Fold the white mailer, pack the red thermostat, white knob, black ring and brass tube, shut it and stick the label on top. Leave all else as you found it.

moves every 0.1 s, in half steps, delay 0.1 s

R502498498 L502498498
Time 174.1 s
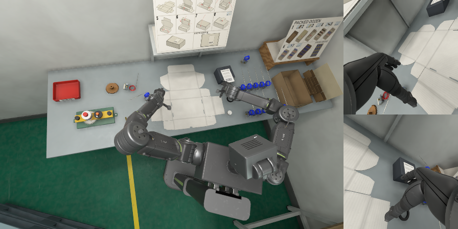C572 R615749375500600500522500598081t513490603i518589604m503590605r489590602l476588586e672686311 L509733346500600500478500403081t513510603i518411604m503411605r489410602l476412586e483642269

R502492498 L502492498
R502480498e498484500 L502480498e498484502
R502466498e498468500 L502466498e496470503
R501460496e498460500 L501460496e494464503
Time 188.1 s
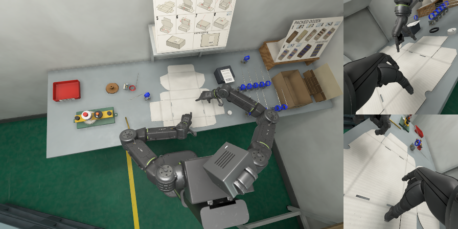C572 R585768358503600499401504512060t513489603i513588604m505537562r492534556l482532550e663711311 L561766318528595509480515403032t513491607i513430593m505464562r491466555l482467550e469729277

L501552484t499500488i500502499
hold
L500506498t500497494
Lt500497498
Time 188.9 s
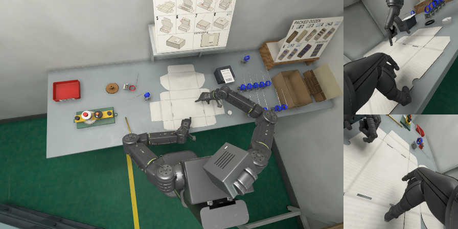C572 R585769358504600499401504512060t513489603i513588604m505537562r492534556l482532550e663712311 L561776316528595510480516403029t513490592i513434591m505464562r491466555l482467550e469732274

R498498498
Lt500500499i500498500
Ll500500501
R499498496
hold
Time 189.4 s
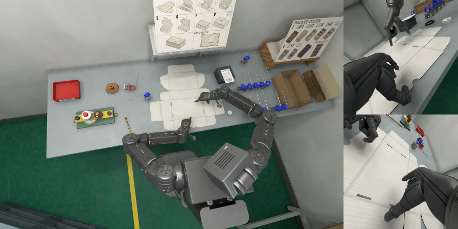C572 R584769358504600500401504512060t513489603i513588604m505537562r492534556l482532550e663712312 L561775316528595510480516403029t513489590i513432591m505464562r491466555l482467550e469732274

hold
R500542498 L499514496
R499580496 L501528494
R499586496 L499538494
R499562496 L500540498
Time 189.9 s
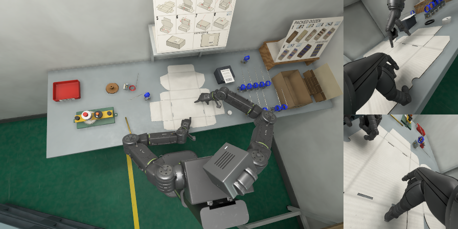C572 R584776358504600499401504512060t513489603i513588604m505537562r492534556l482532550e661716311 L561778315528595510480516403029t513489590i513432591m505464562r491466555l482467550e470734273

R501532496 L500528498
hold
R500520498
hold
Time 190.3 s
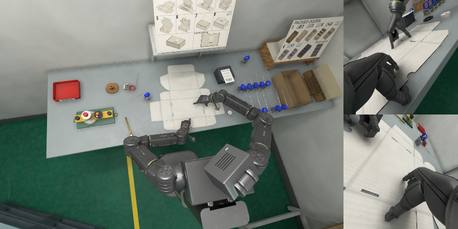C572 R584780357501600500401501512061t512489603i512589604m505537562r492534556l482532550e661718310 L561782315528595510480516403028t513489590i513432591m505464562r491466555l482467550e470735272

hold
Ri502500500
Rt501501500 L498502509t499500500
Ri502501500 L496502519
L495502525
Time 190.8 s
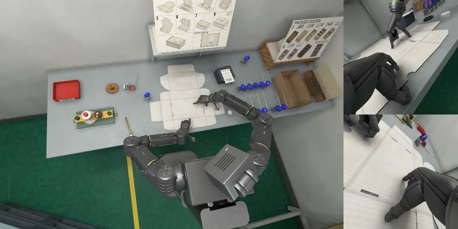C572 R584780358501600500401501512061t512488603i512588604m505537562r492534556l482532550e661718310 L561782315528595510480516403029t514489591i513432591m505464562r491466555l482467550e470735272

Rt501502501i502501500
L496500511502500500500
L495494507506500499500e496496501
Rt502502500i503500500 L495488505516500497500t498498500e494502491
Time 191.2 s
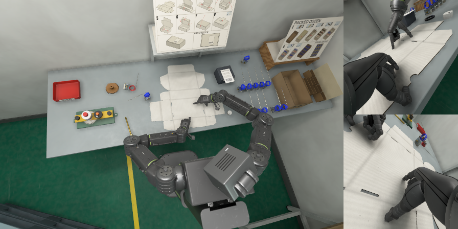C572 R584780358501600500401501512061t512489603i512590603m505537562r492534556l482532550e661718310 L561782318528595510480516403030t514491591i513432591m505464562r491466555l482467550e470734273

L496484503526500495500e492510477
Ri503499501 L498484500528500495500t498497499e493514473
Rt503502501 L498488500522500496500t498496498e496510478
Rt502502501
